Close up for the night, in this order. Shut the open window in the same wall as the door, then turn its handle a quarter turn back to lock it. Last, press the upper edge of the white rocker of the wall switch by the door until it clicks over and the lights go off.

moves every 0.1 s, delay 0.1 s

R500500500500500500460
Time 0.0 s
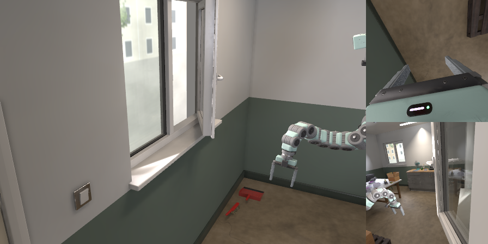C519 R643724626484598487585507448110e701663662

R499496504501497501460
R497490509502491504460
R494482518504484507500
R492475525506478510460
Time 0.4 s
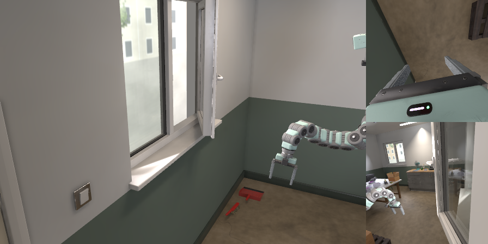C519 R643721629482598488589511456104e701662664

R491470530507474512461
R492470531508473511500
R493469531509474511500
R494467531510474512500
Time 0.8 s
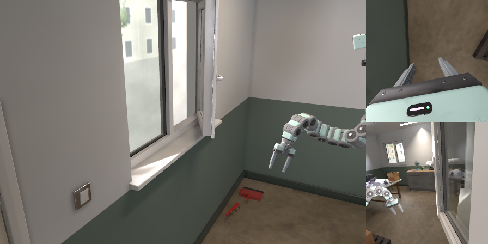C519 R639708641470595490595530493068e705656674

R496465532512475511500
R497463531513475511500
R497462531514476511500
R498463532516476510500
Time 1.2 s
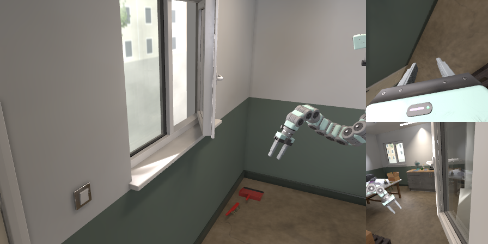C519 R638693654457590494584543534060e711649685

R499462530517477510500
R500460530518478509500
R500459531519478509500
R499459529520479509500
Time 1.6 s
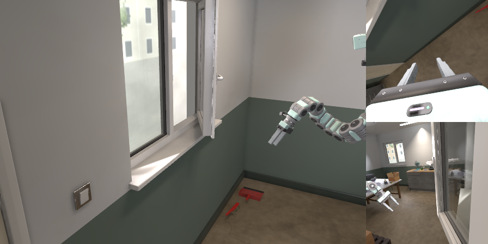C519 R638676667445584500560539569060e717640695

R500460530521480508500
R500458529521481508500
R500458528522481508500
R500460527523481508500
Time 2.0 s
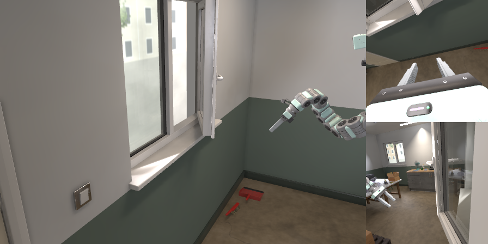C519 R638659680435575507533520592060e723631702

R499460526523482509500
R499459526523483509500
R500459525524484509500e506500516
R500460525525484509500
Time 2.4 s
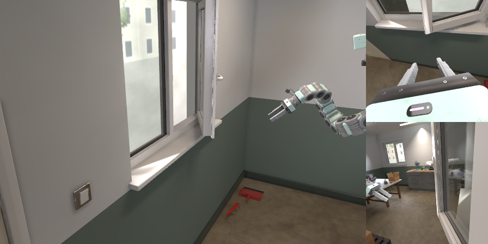C519 R638642691424563513507488599060e731625709

R499459523525485510500e513498514
R499459522525485510500e515499514
R500460521525486510500
R500461521526486510500
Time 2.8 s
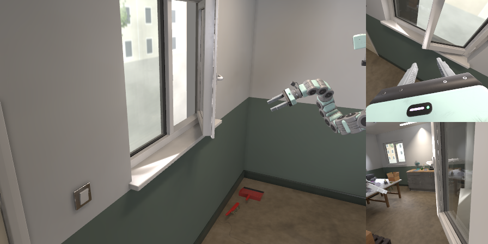C519 R638625700413548515489453588060e735625715

R501461519526487510500
R501461518526487511500e518503512
R502462517526488511500e514508512
R502463516526488511500e515508511
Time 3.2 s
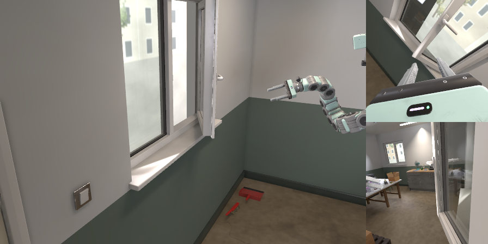C519 R639609708405530512483422561060e742624720

R503463516526489512500
R504463515526489513500
R504467512525490512500
R503472511521492510500
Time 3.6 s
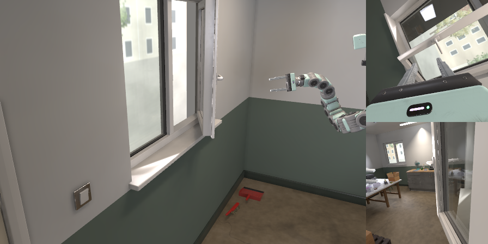C519 R640594714401512504490404524060e747626725

R503477508516494509500
R502483505512495507500
R501491503508497504500
hold
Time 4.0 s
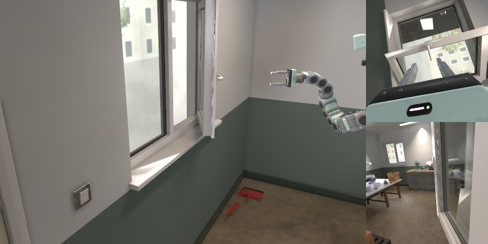C519 R642585717400502498498400503060e746629728

hold
hold
hold
B501500500
B508501500
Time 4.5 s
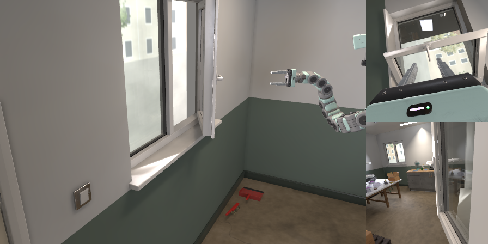C519 R642585717400501497499400500060e746630728

B520503500
B533505500
B544507500
B552509500
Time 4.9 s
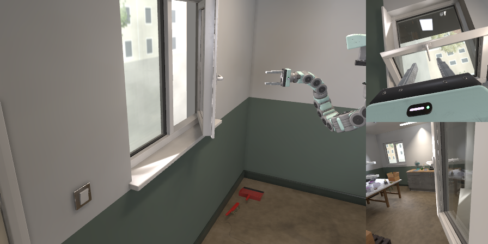C519 R632585721400501497499400500060e738630731

B558509500
B560509499
B559509499
B554509500
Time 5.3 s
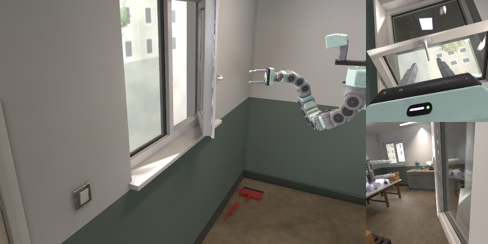C519 R607585730400500497500400500060e714630739

B547507500
B537506500
B526504500
B513502500
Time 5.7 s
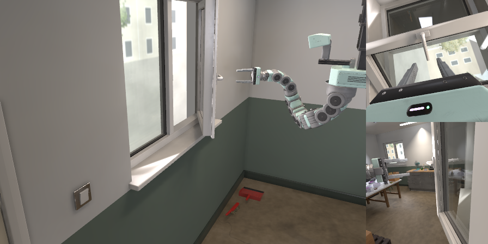C519 R588584736400500497500400500060e694630747

hold
hold
hold
hold
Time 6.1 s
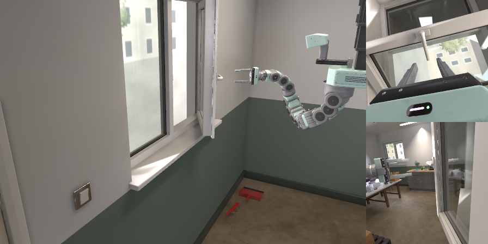C519 R586585737400500497500400500060e690630748

hold
R489500498500500500480
R477500497
R466499496
R461500497
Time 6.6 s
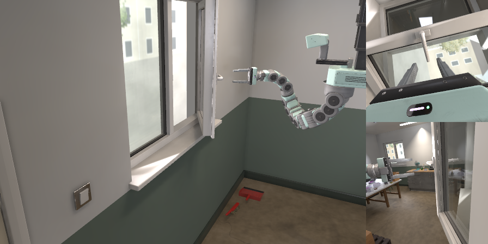C519 R583585736400500496500400500060e686630746

R458499496
R459500497500501501500
R464500497
R470500499500501500486
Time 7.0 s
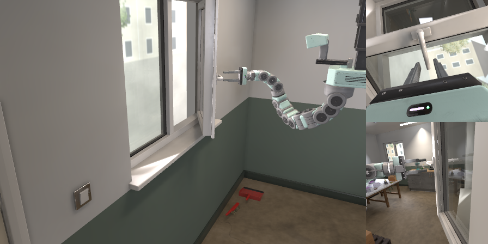C519 R565584735400500495500400500040e668631740

R480499499
R488499499
hold
hold
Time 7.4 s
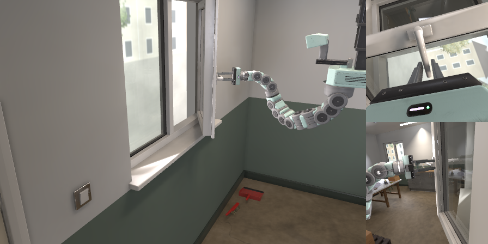C519 R555585734400500495500400500026e659631735

R500500500
R499500500500500500474
hold
hold
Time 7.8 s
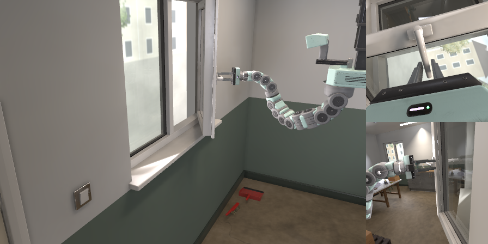C519 R555585734400500496500400500026e659631735

hold
hold
hold
hold
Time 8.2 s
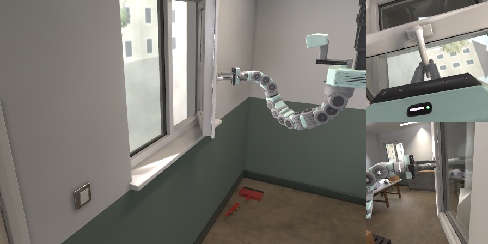C519 R555585734400500496500400500017e659631735

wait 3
R490500499500503500500
R479500499500507500500
R464500500500511500500
R455499501500513500500
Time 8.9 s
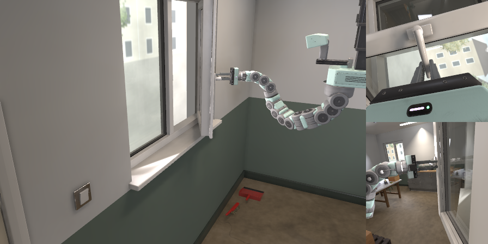C519 R551585734400500500500400500016e655631731

R452499504500514501500
R453499506500514501500
R456499509500514500500
R459499511500513500500e464478449
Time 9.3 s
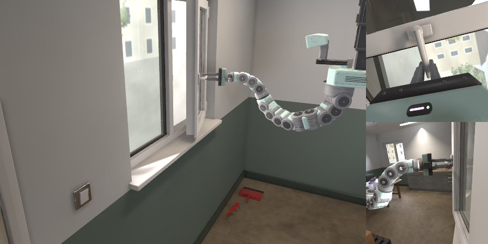C519 R529585736402500521500400500016e636627710

R467499511500512500500
R476499509501510500500
R484499507501508500500
R488500506501506499500
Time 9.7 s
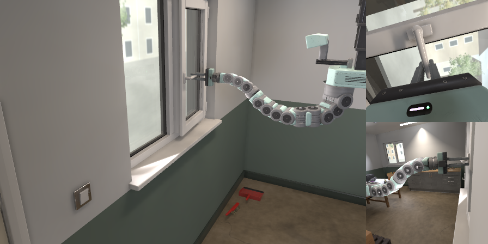C519 R512585741407499537501400500017e621616691

R491500505500505499500
R494500503500504499500
R496500501500503499500
R497500501
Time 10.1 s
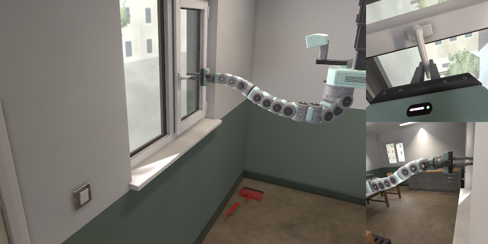C519 R506585743410500544501400500016e617607685

R497500501501502500500e497494499
R497500501
R497500501500502499500e496496501
R496500501e497498499
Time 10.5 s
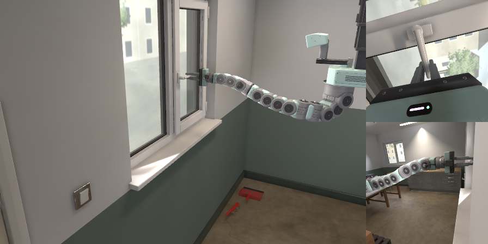C519 R505585744411499546501400500016e616604685

R497500501500501500500
R496500501500501500500e498496500
Re497498501
hold
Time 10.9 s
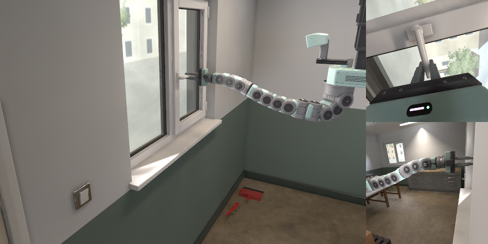C519 R504585744412500547500400500016e615604685

hold
hold
R496507500494500503500e498508501
R496517499488500507500
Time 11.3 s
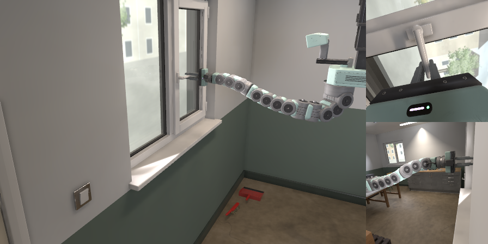C519 R504585744412500547500400500016e615605685

R495528496479499511500
R493534492475499512500
R491537487473499512500
R489537483473499511500
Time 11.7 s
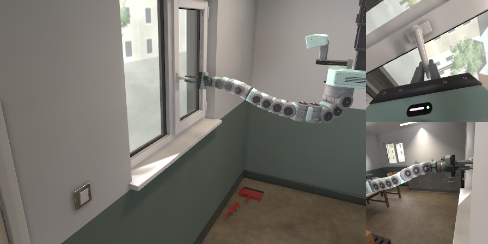C519 R503591743412497548516404524016e615610683

R488534480474498510500
R486530478475498509500
R485527476475498510500
R483524473475498511500
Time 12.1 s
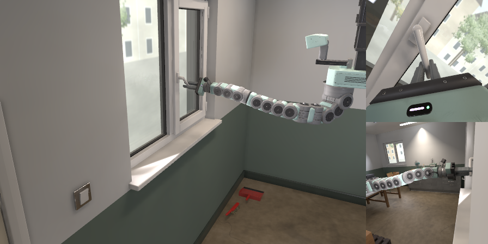C519 R501600739412498548534426558016e614615679

R482519471475498511500
R481516469476497512500
R481511469477497511500
R482507469479497511500
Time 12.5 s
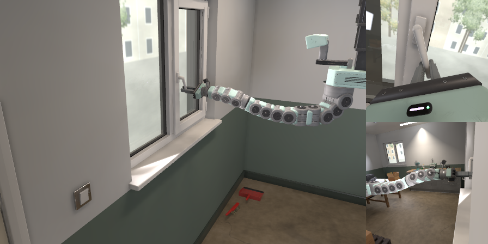C519 R497606732413499549546461580016e611623677

R483504471482497509500
R484502473485497508500
R485500475489497506500
R487499478493497504500
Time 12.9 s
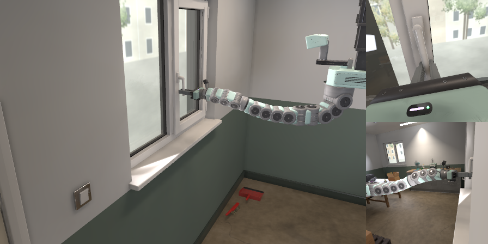C519 R494607726413500549549490587016e609624675

hold
R491499484
R495499491
R498499497500497500500
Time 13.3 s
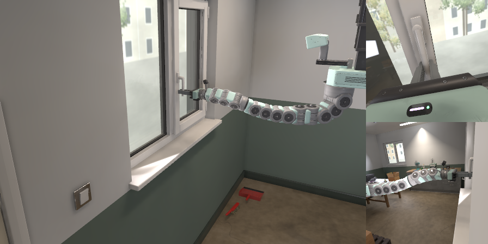C519 R493607724413500549549500587016e609623674

R499499497
hold
hold
hold
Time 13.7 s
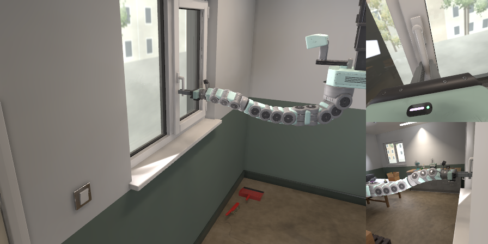C519 R493607724412500548548500588016e609625675

R500500500500500500500 B500500500
hold
hold
hold
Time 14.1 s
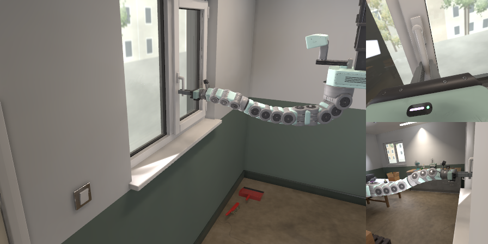C519 R493607724412500548548500588016e609625675

R499500499500500500526
hold
hold
R500500500
hold
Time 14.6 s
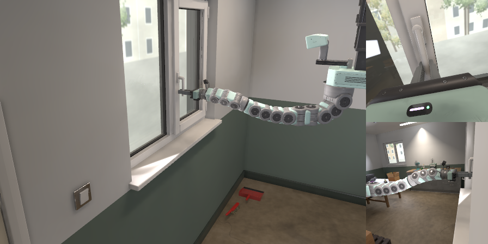C519 R493607724412500548548500588020e609625675

hold
hold
R500500500
R504500498
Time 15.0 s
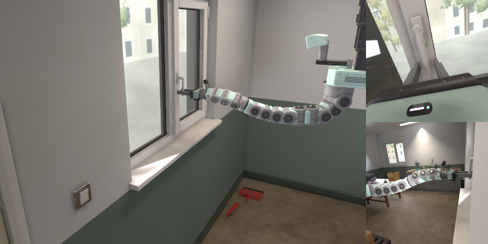C519 R493607724412500548548500588042e609625675

R512500493500499500500
R522502486
R532503479499500498500e517527488
R537508472497500495500
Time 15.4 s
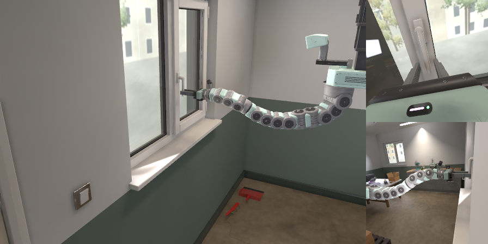C519 R498607721412501547547500588042e612632675

R538510466496500492500
R536515466495501491460
R530518461495501490460
R526522460495501489460
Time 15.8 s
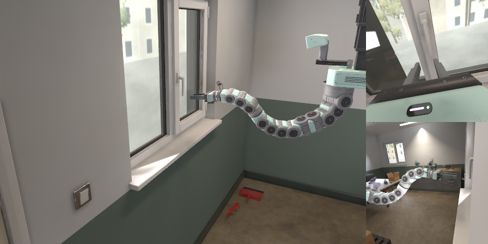C519 R514612708412512546546500589042e620641670

R522526459495501489460
R518529458494501490500
R513530457494501490500
R508532457495501490500
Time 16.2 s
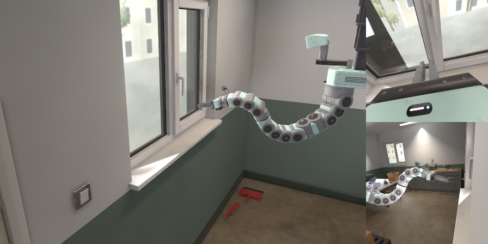C519 R525624688415529544546500589008e623644658

R505535457495501490500
R502535458495501491500
R498535459496501491500
R496533461496500492500
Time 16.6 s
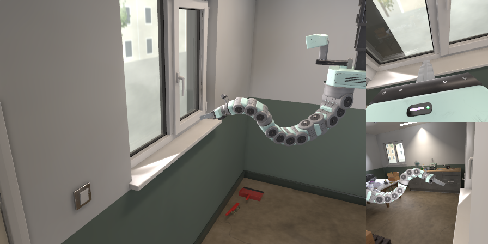C519 R526639670420543542547500588000e624646644

R496529467497500494500
R497520477498500496500
R498511487
R499504496499500499500
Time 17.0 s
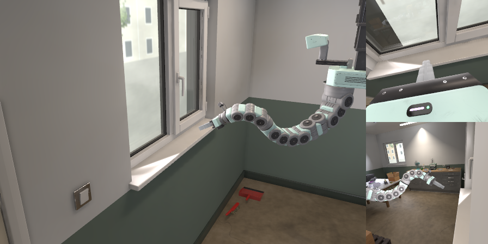C519 R524650658424551541547500588000e624646634

R500501500
hold
hold
B500502500
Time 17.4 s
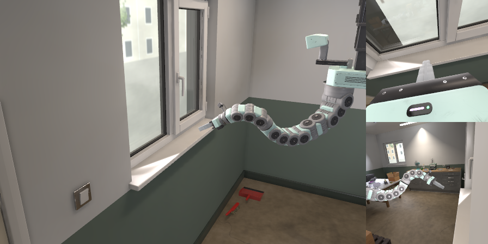C519 R524650657424551540547500588000e624645633

B501507500
B501513500
B501519500
B502525500
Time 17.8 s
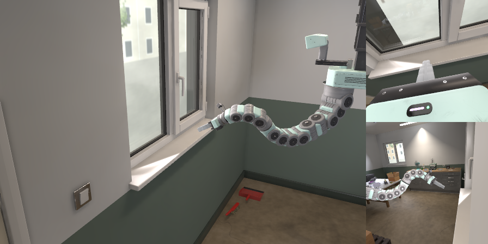C519 R522650655424551540547500588000e622645631

B503530500
B503535499
B503541499
B503546500
